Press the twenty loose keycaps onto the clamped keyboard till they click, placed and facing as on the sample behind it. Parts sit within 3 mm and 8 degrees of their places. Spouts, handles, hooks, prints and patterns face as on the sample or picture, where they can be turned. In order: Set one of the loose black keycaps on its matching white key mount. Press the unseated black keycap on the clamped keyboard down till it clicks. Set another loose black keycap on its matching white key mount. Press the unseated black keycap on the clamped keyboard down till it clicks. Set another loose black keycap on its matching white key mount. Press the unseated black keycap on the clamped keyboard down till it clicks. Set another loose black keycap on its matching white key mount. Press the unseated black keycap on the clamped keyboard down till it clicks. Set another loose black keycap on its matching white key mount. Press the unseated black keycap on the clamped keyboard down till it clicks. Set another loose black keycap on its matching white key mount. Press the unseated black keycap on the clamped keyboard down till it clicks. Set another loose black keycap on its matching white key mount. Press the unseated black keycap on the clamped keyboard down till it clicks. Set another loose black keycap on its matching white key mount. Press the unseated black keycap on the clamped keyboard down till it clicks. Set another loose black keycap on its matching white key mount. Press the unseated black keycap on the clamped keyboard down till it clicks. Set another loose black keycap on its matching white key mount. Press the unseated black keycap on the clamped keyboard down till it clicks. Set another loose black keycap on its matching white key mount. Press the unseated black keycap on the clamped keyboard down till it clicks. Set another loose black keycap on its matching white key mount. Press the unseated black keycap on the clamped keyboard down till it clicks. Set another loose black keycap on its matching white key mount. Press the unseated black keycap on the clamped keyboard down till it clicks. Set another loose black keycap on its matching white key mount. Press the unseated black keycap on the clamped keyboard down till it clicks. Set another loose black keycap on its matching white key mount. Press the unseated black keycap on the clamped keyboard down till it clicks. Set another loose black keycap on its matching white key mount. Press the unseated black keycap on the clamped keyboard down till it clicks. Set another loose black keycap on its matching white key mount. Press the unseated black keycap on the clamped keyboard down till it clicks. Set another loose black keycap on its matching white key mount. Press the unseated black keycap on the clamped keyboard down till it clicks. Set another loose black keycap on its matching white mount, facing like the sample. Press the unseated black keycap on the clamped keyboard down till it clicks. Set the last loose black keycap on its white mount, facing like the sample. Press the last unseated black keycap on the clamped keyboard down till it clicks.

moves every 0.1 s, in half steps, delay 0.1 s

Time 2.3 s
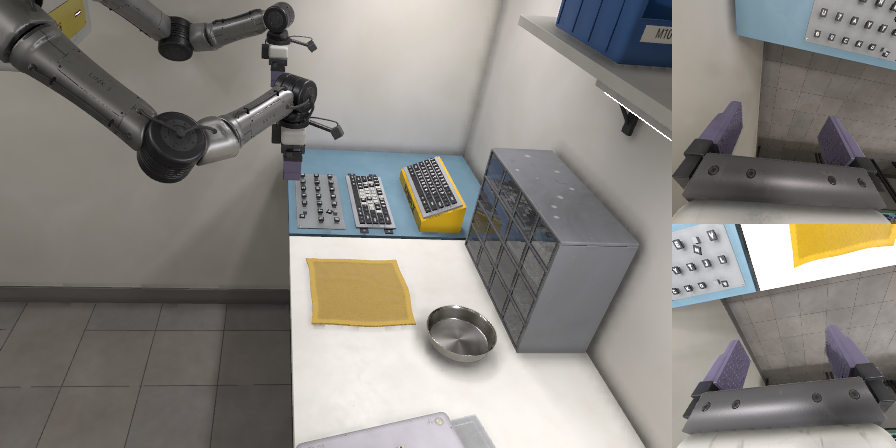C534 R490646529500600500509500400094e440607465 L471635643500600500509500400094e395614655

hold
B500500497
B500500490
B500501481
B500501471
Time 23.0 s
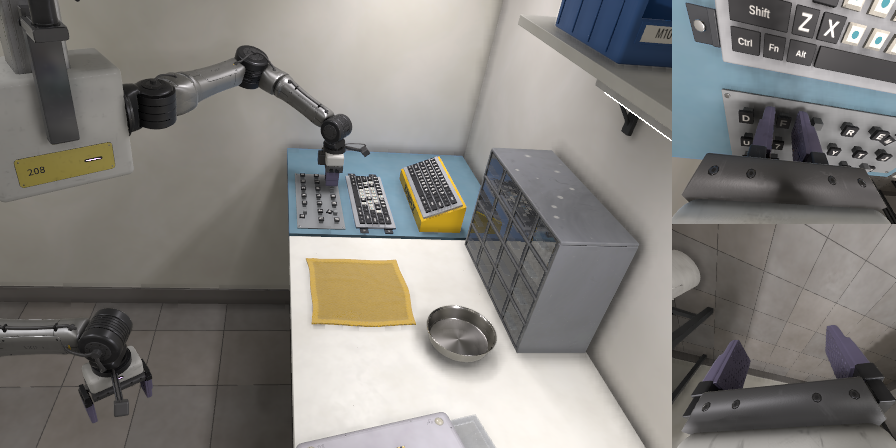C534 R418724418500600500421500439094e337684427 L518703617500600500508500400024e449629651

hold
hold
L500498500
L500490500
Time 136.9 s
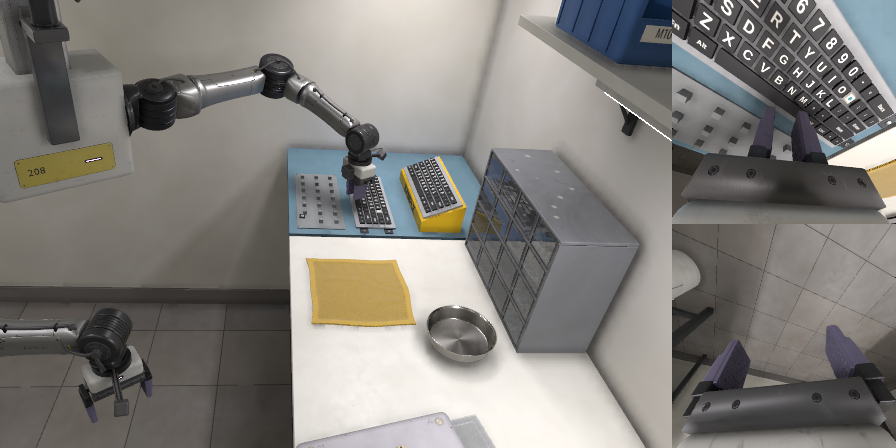C534 R418724418500600500421500439094e337685427 L534698591500600500546500411023e469627635

L452500466499576502500
L453500469499576502500
L453500469500578500500
L451500468500578500500
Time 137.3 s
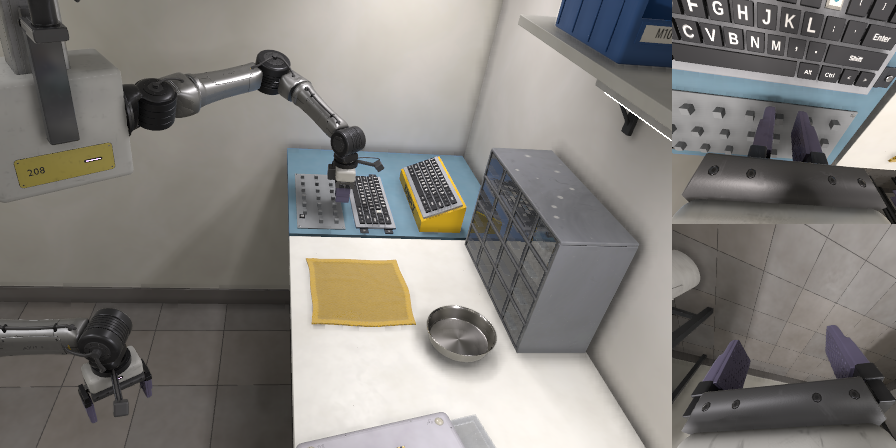C534 R418724418500600500421500439094e337685427 L523698584500600500489500401023e467625637

L451502468500576500500e494502506
L454502467500576500500
L454500467500576500500
L454500467499576502500
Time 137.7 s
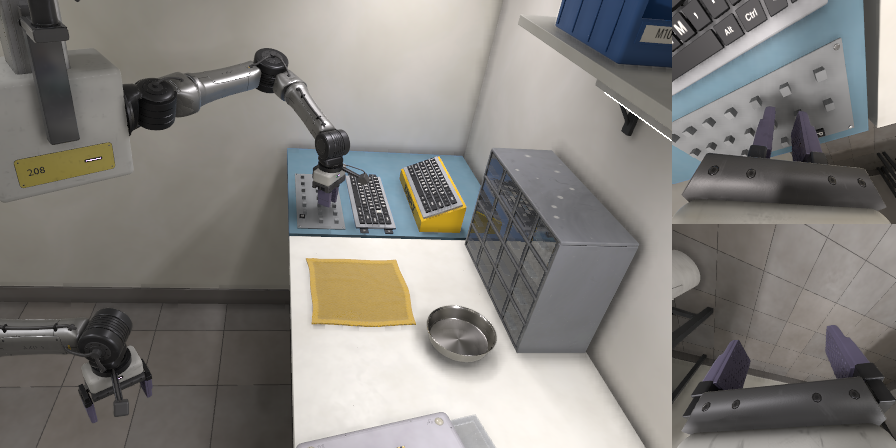C534 R418724418500600500421500439094e337684427 L513698576501600500436500423023e466625638

L453500469499578502500
L453502469500578500500
L455504469500574500500
L464508474500558500500e506508495
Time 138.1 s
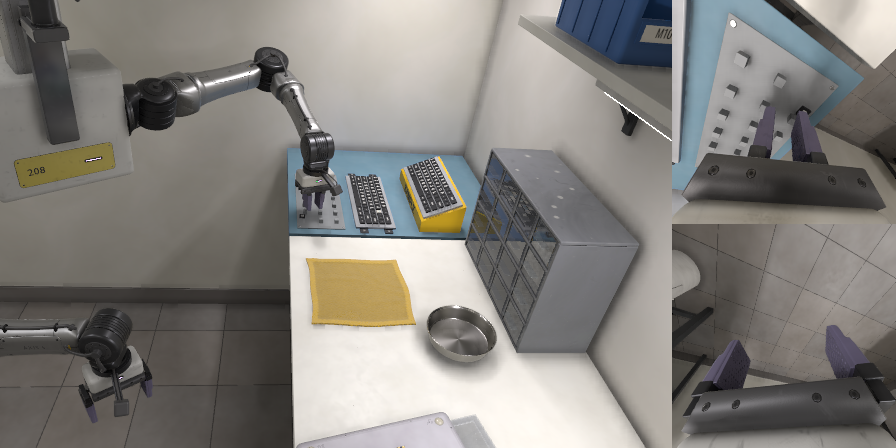C534 R418724418500600500421500439094e337684427 L502698570500600500404500471023e466625637

L476512482500540500500
L488514492500520500500
L496514499
L500508500
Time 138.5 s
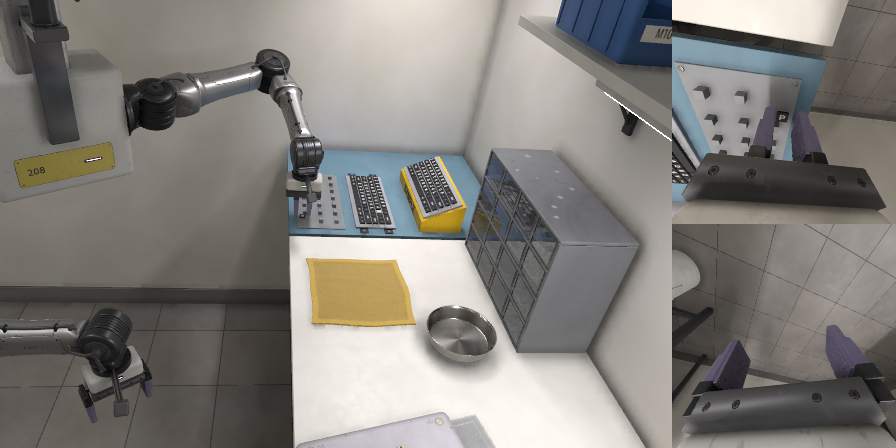C534 R418724418500600500421500439094e337684427 L498701566500600500400500497023e467626637

hold
hold
L500510500
L500516500
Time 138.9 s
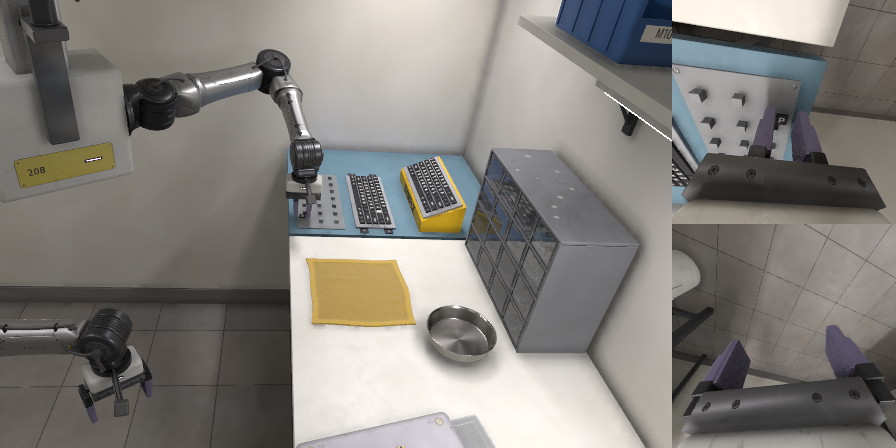C534 R418724418500600500421500439094e337684427 L498702566500600500400500496023e468626636

L500518500
L502514501
L502510501
L500506500
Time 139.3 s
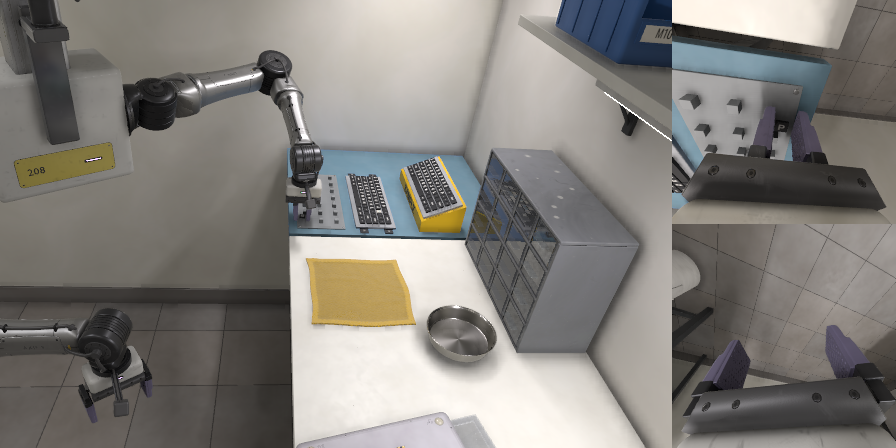C534 R418724418500600500421500439094e337684427 L498705566500600500400500496023e468626635

hold
hold
hold
L500500500500500500476
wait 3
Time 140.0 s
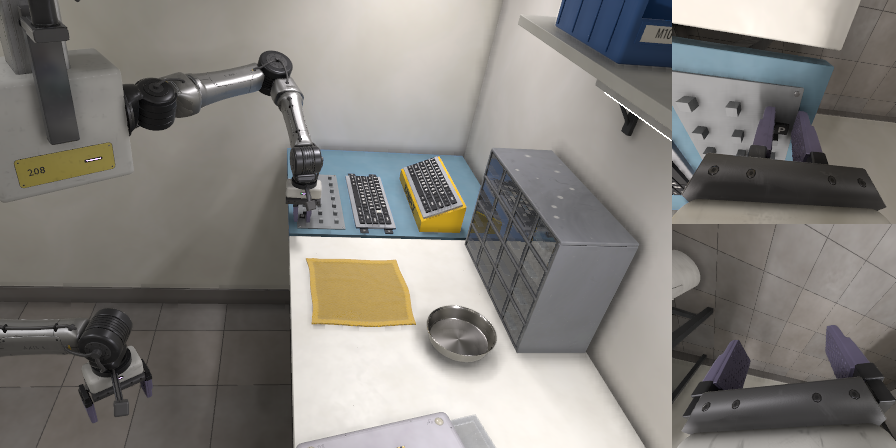C534 R418724418500600500421500439094e337685427 L498706566500600500400500496023e469627635

hold
hold
L500488500
L500466500
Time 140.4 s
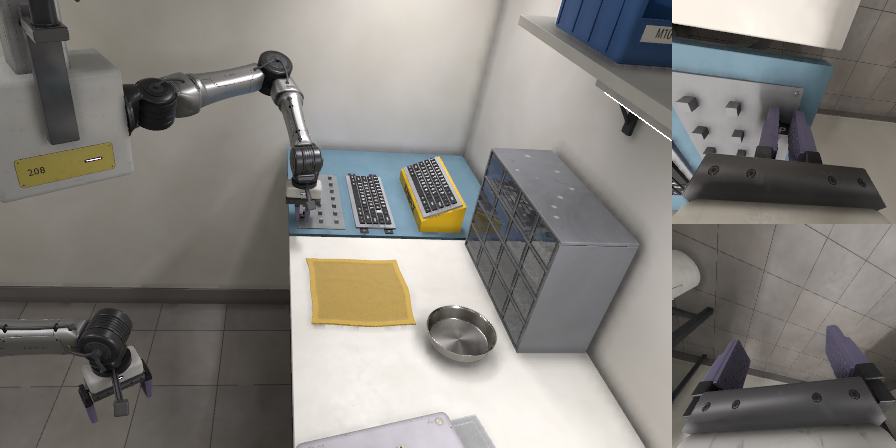C534 R418724418500600500421500439094e337685427 L498706566500600500400500496015e468626635

L511458504500492500500
L531470508500476500500
L555484513500458500500
L576492519500442500500
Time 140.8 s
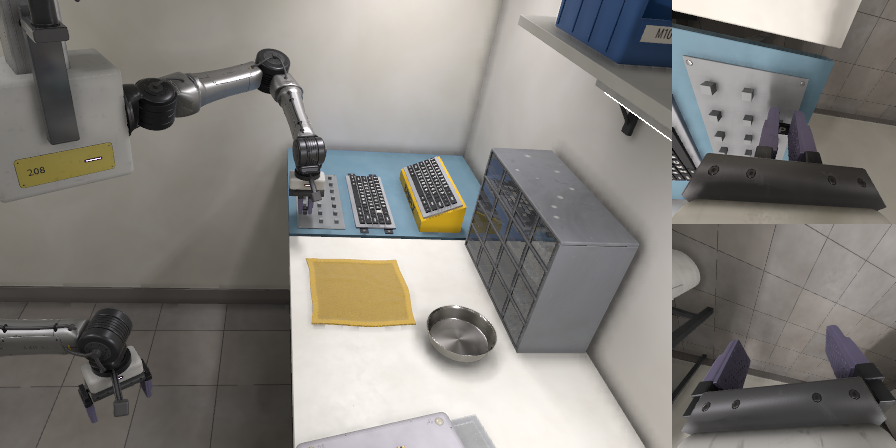C534 R418724418500600500421500439094e337685427 L504698568500600500402500479015e468626636

L585496522500432500500
L587498523500428500500
L589500523501428498500
L589500523501430498500
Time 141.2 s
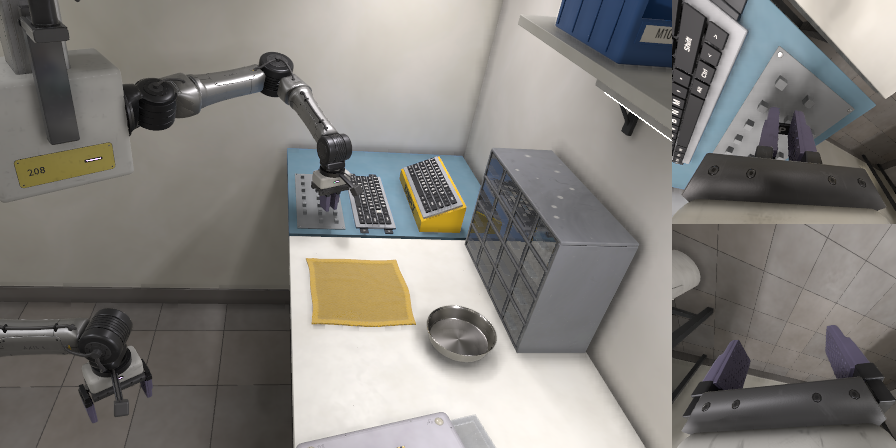C534 R418724418500600500421500439094e337685427 L523698573500600500427500432015e472628632

L587500523500430500500
L589500523500428500500
L589500523501428498500
L589504523501430498500
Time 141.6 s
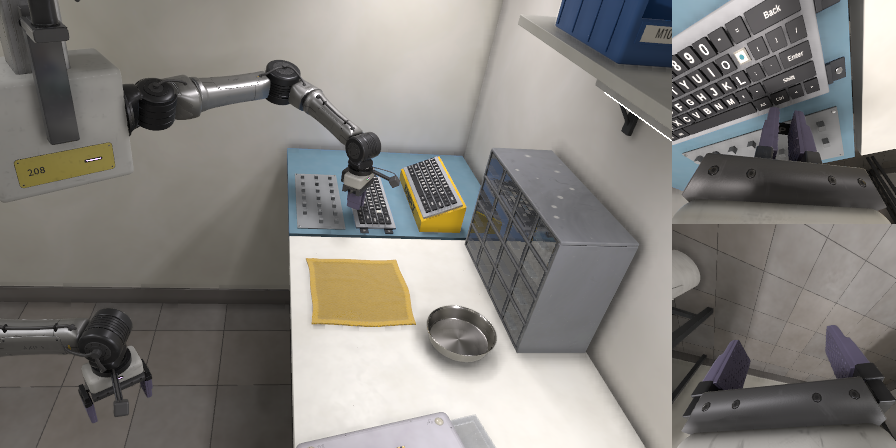C534 R418724418500600500421500439094e337685427 L543698578499600500472500404015e478631624

L578510520501438498500
L557516513502454499500
L533522508502472499500
L513526504
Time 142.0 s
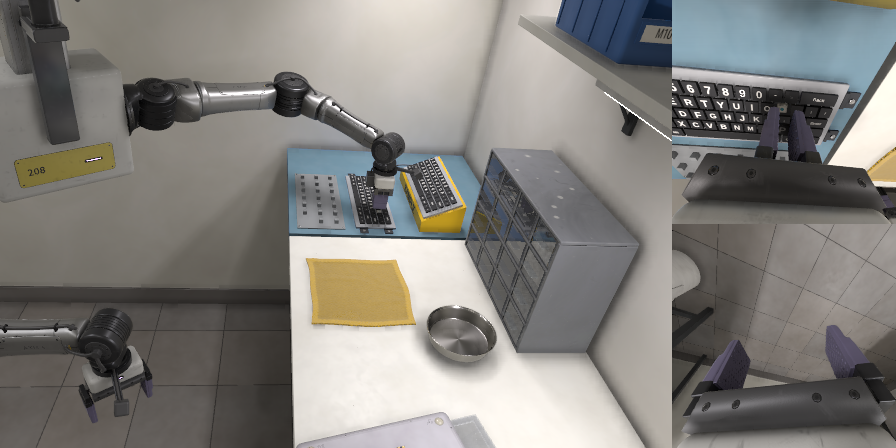C534 R418724418500600500421500439094e337685427 L555700581500600500506500400015e484636615

L503520503500498500500
L500512500
hold
hold
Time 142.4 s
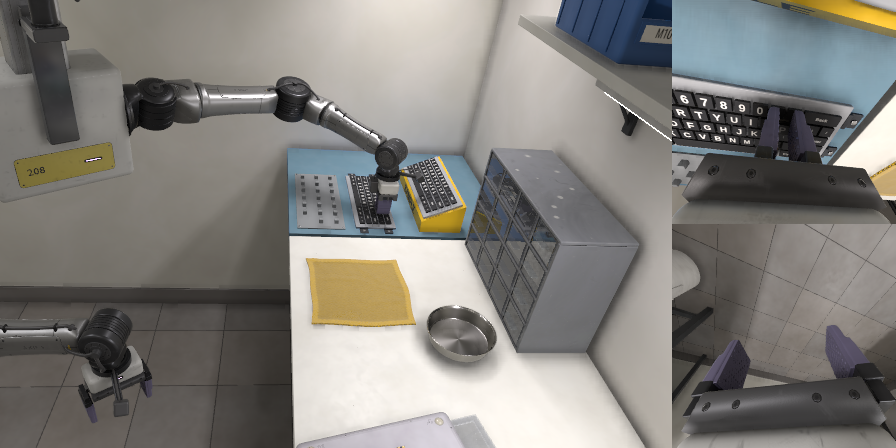C534 R418724418500600500421500439094e337684427 L556703582500600500509500400015e484637614

hold
L500500500
L500496500
L502498501
hold
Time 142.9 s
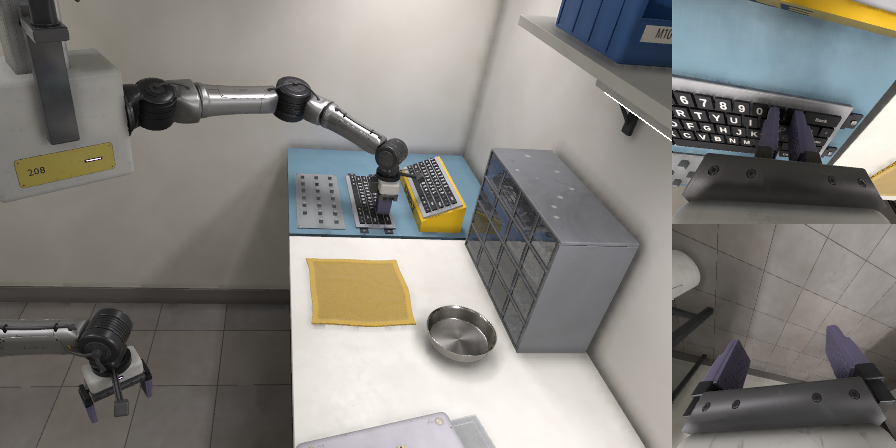C534 R418724418500600500421500439094e337685427 L556703581500600500509500400015e484637614

L502502501
L500502500
hold
L500502500
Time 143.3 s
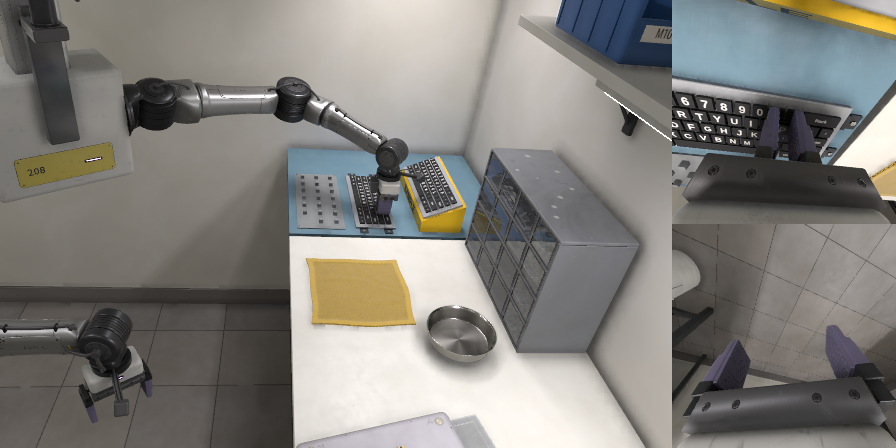C534 R418724418500600500421500439094e337684427 L557703582500600500509500400015e484637614

L500502500
hold
hold
L500502500500500500510
L500502500500500500509
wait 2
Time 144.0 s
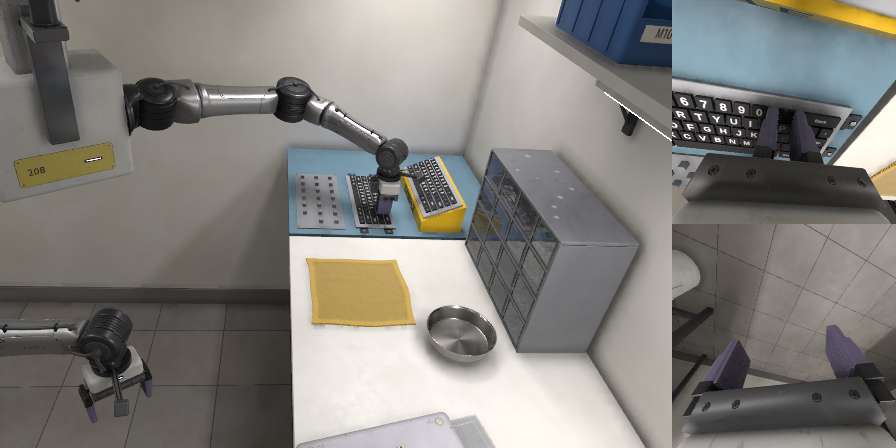C534 R418724418500600500421500439094e337685427 L557703581500600500509500400024e484637613

hold
hold
L496498505504500501500
L492490512508500500500
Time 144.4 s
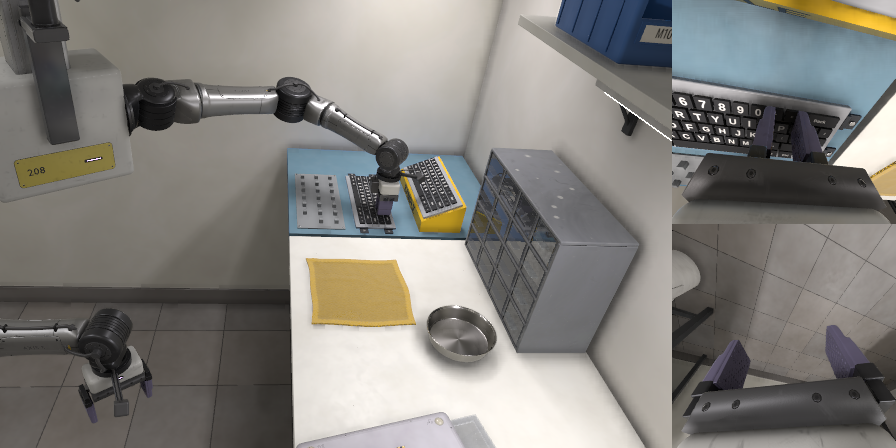C534 R418724418500600500421500439094e337685427 L556703582499600502509502400024e484637613

L488488517508500500500
L483496522
L484506518
L493512510
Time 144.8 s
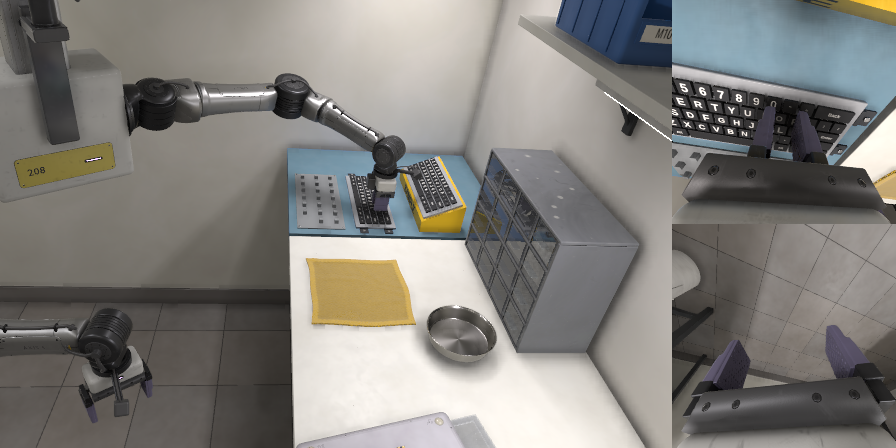C534 R418724418500600500421500439094e337684427 L553702586499600505509505401024e482635617

L499518502
L501528498
L501534498
hold
